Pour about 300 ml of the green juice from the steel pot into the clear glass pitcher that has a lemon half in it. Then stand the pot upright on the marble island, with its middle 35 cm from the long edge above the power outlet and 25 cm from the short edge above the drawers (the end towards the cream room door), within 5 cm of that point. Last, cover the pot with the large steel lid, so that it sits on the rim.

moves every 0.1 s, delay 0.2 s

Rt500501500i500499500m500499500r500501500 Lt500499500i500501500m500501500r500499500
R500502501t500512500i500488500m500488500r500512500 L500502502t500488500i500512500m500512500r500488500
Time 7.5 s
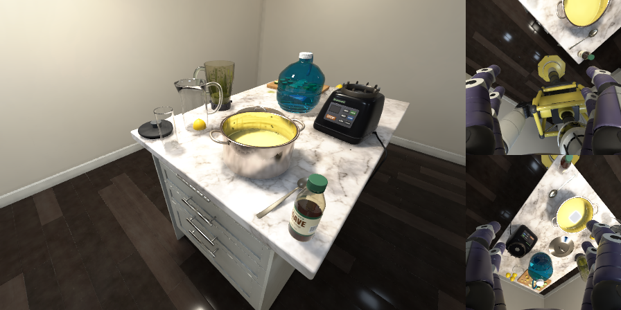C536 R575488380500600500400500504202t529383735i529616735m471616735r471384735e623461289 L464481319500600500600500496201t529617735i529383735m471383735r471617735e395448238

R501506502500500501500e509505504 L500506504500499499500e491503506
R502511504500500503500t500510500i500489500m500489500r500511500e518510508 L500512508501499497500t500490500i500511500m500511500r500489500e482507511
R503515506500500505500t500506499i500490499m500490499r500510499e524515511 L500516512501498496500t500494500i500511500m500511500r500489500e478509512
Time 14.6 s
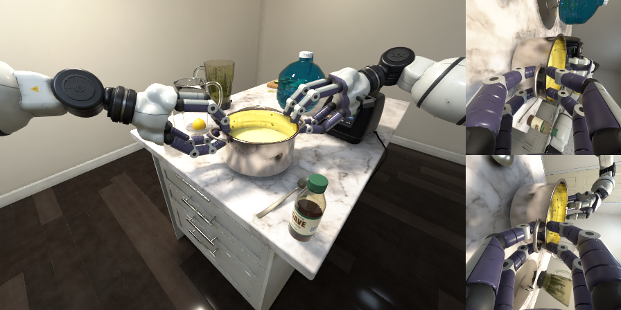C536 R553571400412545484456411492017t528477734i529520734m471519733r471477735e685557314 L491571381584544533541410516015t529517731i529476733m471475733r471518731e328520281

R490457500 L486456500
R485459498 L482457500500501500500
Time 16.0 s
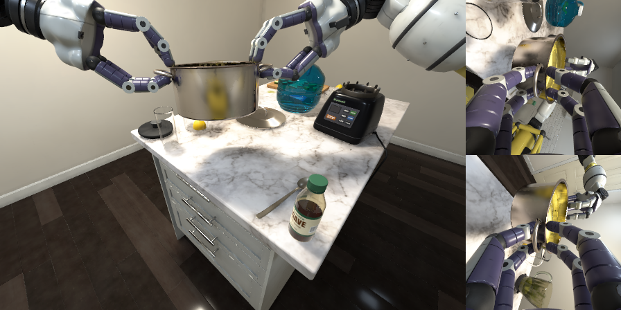C536 R520530401413547484452413507017t528477735i529519734m471518733r471477735e663542331 L456530386588544520539411525015t530517732i529476733m471475733r471518731e321520272

R479490506489501499500e471504517 L475491509489501499500
R480493508489501499500 L476492510489501499500
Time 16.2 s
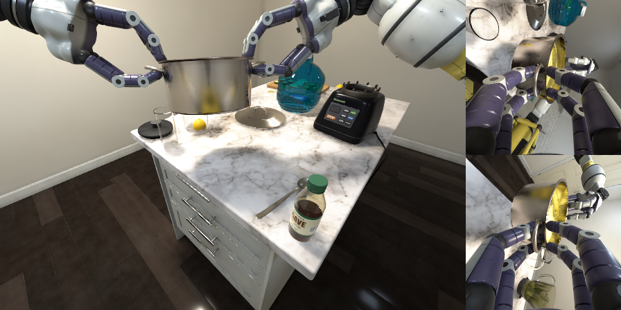C536 R514528402414547481450415516017t528477735i529519734m471518733r471477735e654541336 L450528389589544515538413532015t530517732i529476733m471475733r471518731e323521275

R481494509490500499500e468501516 L479494512490501499500
R483494510490500499500e469506515 L481495512490501499500
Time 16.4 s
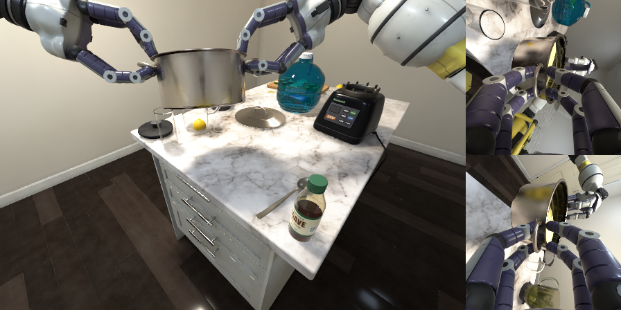C536 R509527403414546479449417523017t528477735i529519734m471518733r471477735e648542339 L445527391589543511537415539015t530517732i529476733m471475733r471518731e324521277

R487495511492500499500 L484496512492500500500
R490496512493500499500 L487497512493500500500
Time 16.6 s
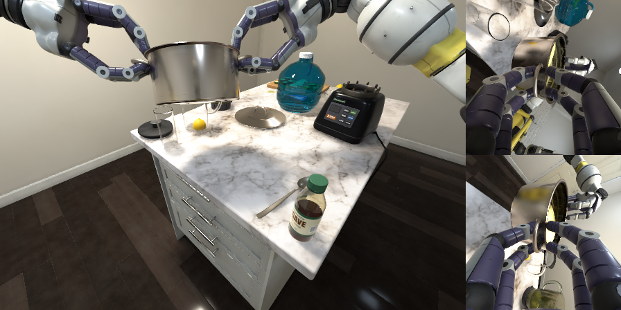C536 R505526405415546476448419529017t528477735i529519734m471518733r471477735e641543343 L441526393590543507536418545015t530517732i529476733m471475733r471518731e327522280

R493498511 L491498511
R496499511497499500500 L493499511497500501500
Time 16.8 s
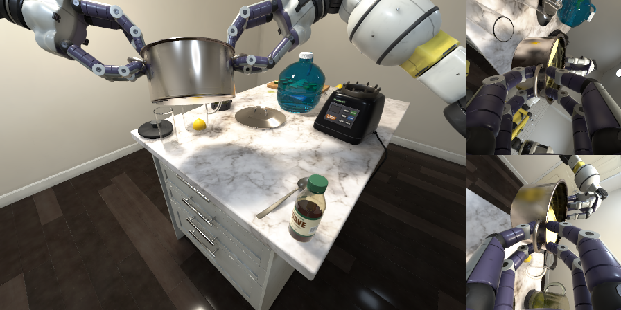C536 R503526408415545474448422533017t528477735i529519734m471518733r471477735e636543345 L438526396591542505535420548015t530517732i529476733m471475733r471518731e329522283

R499498506 L497498506
hold
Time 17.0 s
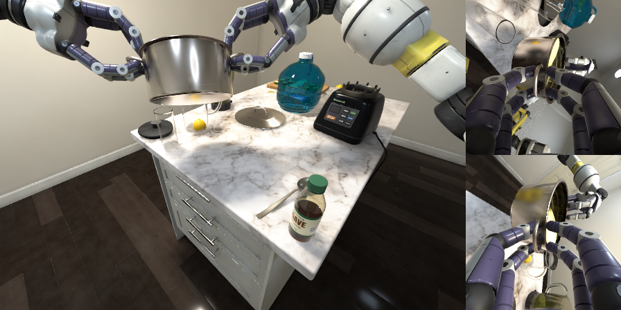C536 R501527410415545473447422535017t528477735i529519734m471518733r471477735e632543346 L437527398591542504535421550015t530518732i529477733m471475733r471518731e331523285

R502495498 Lt500488495i500528487m500530486r500483493
hold
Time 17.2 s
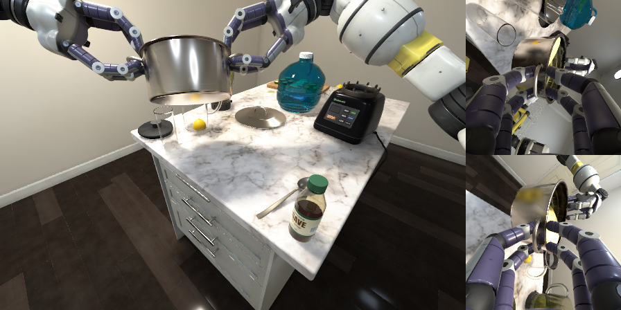C536 R501527411415545472448423535017t528477735i529519734m471518733r471477735e631543347 L437527399591542504535421550015t530517732i529476733m471475733r471518731e332523286

hold
hold
